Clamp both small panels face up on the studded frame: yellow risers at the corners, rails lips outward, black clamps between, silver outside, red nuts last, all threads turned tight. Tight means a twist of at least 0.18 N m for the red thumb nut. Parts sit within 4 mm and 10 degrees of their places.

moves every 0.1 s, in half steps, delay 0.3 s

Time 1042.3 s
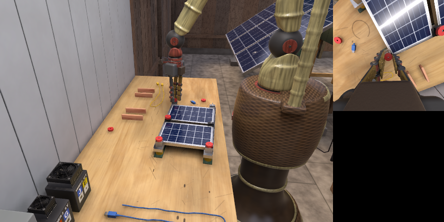C528 R509625514500600500425500434024e570471508

R503500501500622500500
R503500501500622500500
R503500501500622500500
R503500501500620500500
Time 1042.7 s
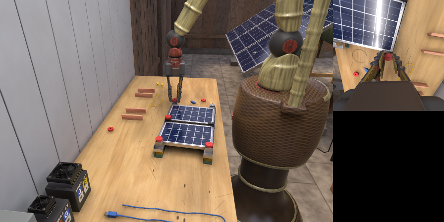C528 R509625515500600500401500515024e570471508

R503502501500620500500
R503502501500622500500
R503502501500622500500
R503502501500622500500
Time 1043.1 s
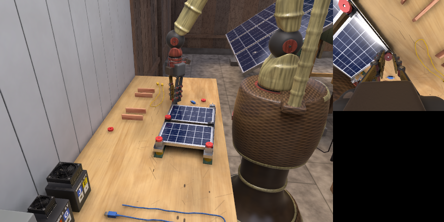C528 R509625515500600500449500586024e570471508

R503502501500620500500
R503502501500620500500
R503502501500622500500
R503502501500622500500
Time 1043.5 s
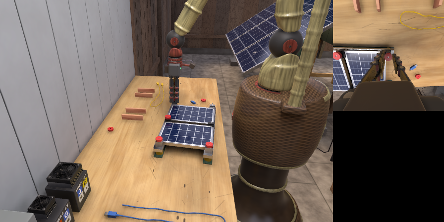C528 R509625515500600500524500597024e570471508

R503502501500622500500
R503502501500620500500
R503502501500620500500
R503502501500622500500
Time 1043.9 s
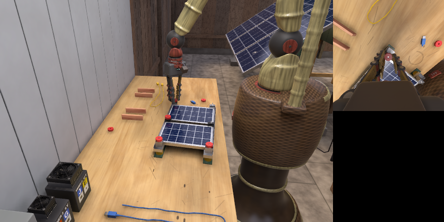C528 R509625515500600500594500533024e570471508

R503502501500622500500
R503502501500622500500
R503502501500618500511
R503502501500602500500
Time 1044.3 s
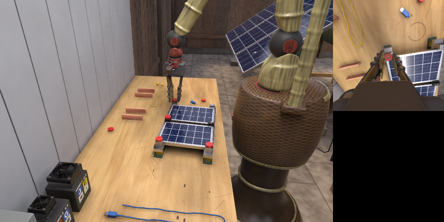C528 R509625514500600500585500448024e570471508

R503502501500578500500
R503502501500544500500
R503500501501516502500
R503496501501504502500
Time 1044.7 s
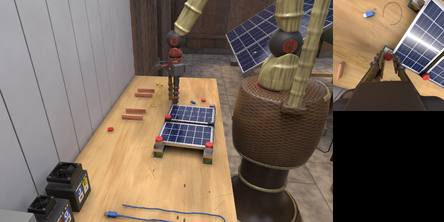C528 R509625514500600500530500405024e570471508

hold
hold
R501496502
hold
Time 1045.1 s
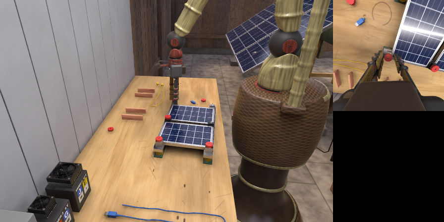C528 R510626514500600500510500401035e570471507

hold
hold
R503496501500470500500
R503496501500438500500
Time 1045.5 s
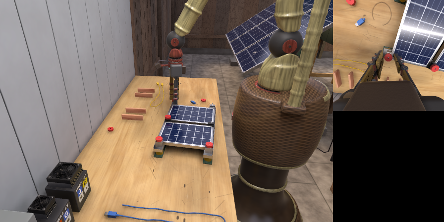C528 R509626514500600500510500401035e570471507

R503496501500410500500
R503498501500390500500
R502498503500382500500
R502496503500380500500
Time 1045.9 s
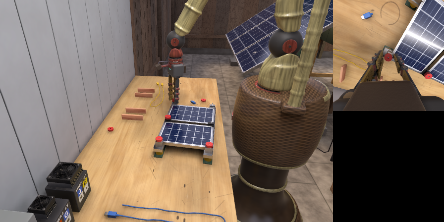C528 R510626514500600500539500408035e570471507

R501496502500380500500
R503496501500380500500
R503496501500380500500
R503496501500380500500
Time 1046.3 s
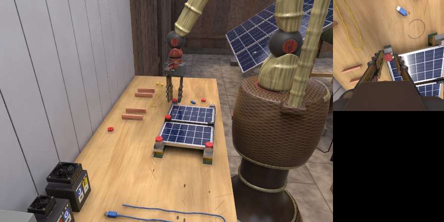C528 R509626515500600500598500481035e570471508

R501496502500380500500
R501496502500380500500
R501496502500380500500
R503498501500380500500
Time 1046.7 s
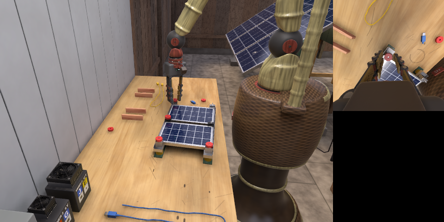C528 R509626515500600500577500564035e570471508

R503498501500380500500
R501496502500380500500
R501496502501380502500
R503496501501380502500
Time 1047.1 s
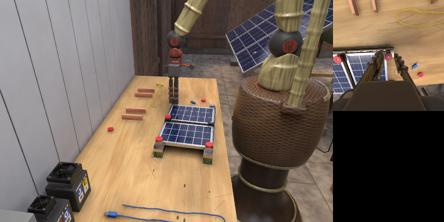C528 R509626515500600500510500600035e570471508

R503496501502380499500
R503496501502380499500
R502498499500380500500
R503496501500380500500
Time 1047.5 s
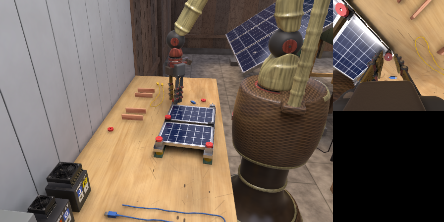C528 R509626515500600500429500570035e570471508

R503496501500380500500
R503496501500380500500
R503496501500380500500
R503496501500384500479
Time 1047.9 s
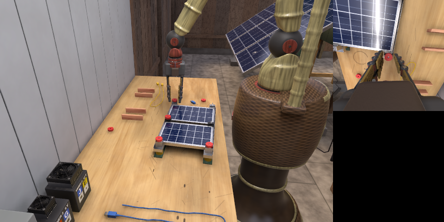C528 R509625515500600500402500478035e570471508

R503496501500400500500
R503496501498428501500
R501496502498486501500
R501498502500544500500
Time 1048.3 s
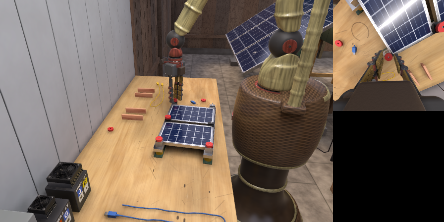C528 R509625514500600501450501413035e570471507

R501498502500586500500
R501498502500610500500
R501498502500618500500
R501498502500620500500
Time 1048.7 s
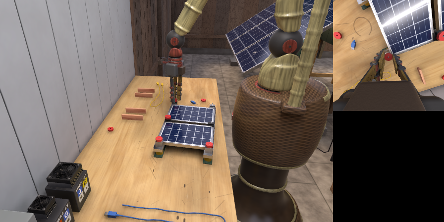C528 R509625514500600500441500419025e570471508

R501498502500620500500
R502498503500620500500
R502498503500620500500
R502498503500620500500
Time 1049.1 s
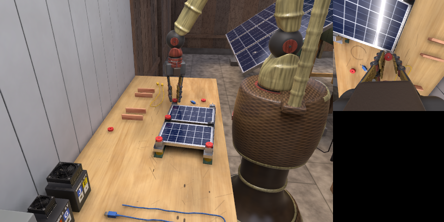C528 R509625514500600500400500504024e570471508

R502498503500620500500
R504498502500620500500
R504498502500620500500
R504498502500620500500
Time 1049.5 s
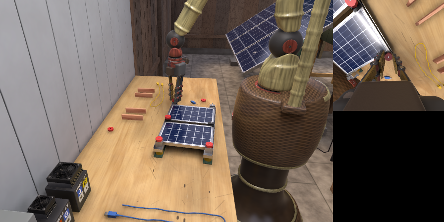C528 R509625515500600500439500580024e570471508

R504498502500620500500
R504498502500620500500
R504498502500620500500
R504498502500620500500
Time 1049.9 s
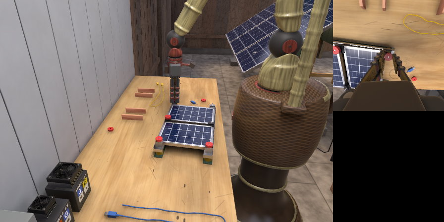C528 R509625515500600500523500597024e570471508

R504498502500620500500
R505498501500620500500
R505498501500620500500
R504498500500620500500
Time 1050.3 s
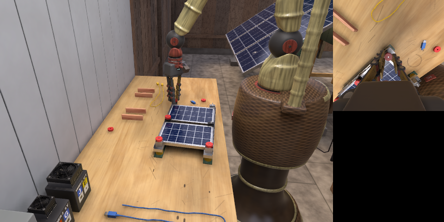C528 R509625515500600500585500553024e570471508

R503498501500620500500
R503498501500620500500
R503498501500620500500
R503498501500616500511
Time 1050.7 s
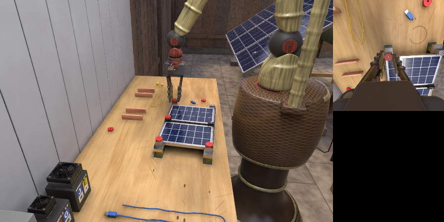C528 R509625515500600500591500458024e570471508

R503498501500600500500
R503498501500578500500
R503498501500544500500
hold
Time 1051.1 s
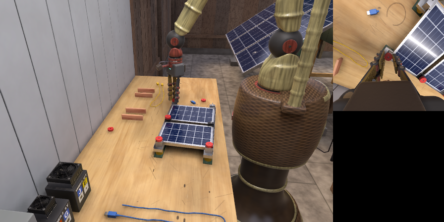C528 R509625514500600500530500405024e570471508

hold
hold
hold
hold
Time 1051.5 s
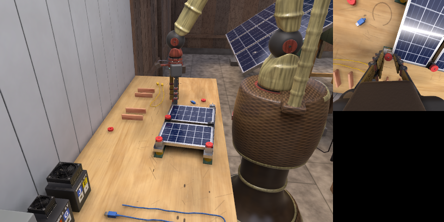C528 R509626514500600500511500401035e570471508

R503496501500472500500
R503496501500438500500
R503498501500410500500
R503498501500392500500
R503496501500382500500
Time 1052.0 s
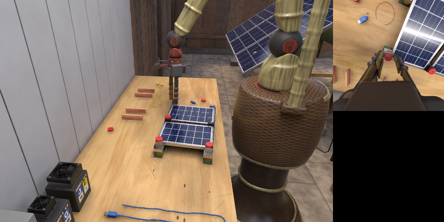C528 R509626514500600500532500405035e570471508

R502496503500380500500
R502496503500380500500
R504496502500380500500
R503496501500380500500
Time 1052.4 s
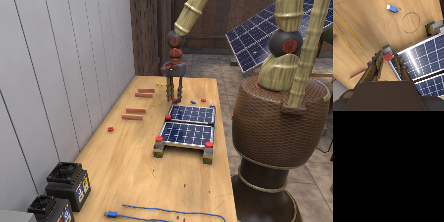C528 R509626514500600500592500461035e570471507

R501498502500380500500
R501498502500382500500
R501496502500382500500
R503496501500380500500
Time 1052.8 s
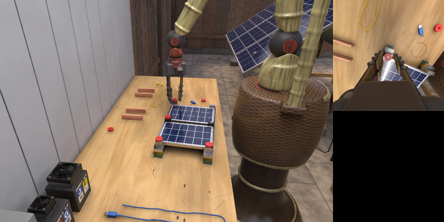C528 R509626515500600501589500546035e570471508

R503496501500380500500
R501496502500380500500
R501496502500380500500
R501498502500380500500
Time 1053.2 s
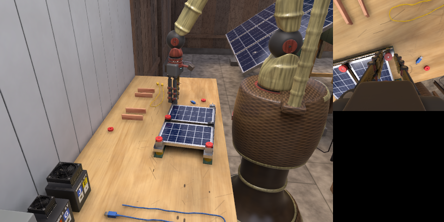C528 R509626515500600500531500595035e570471508

R503498501500382500500
R503496501500382500500
R502496499500380500500
R500496500500380500500
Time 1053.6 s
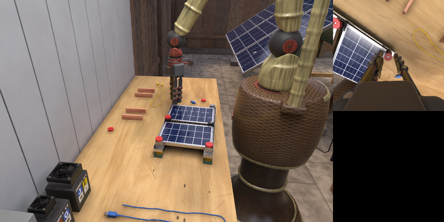C528 R509626515500600500438500578035e570471508

R503496501501380502500
R503496501501380502500
R503496501500380500500
R502498499500382500500
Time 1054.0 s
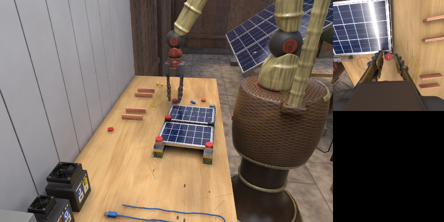C528 R509625515500600500400500501035e570471508

R503498501500384500479
R503496501500400500500
R503496501500428500500
R503496501500486500500
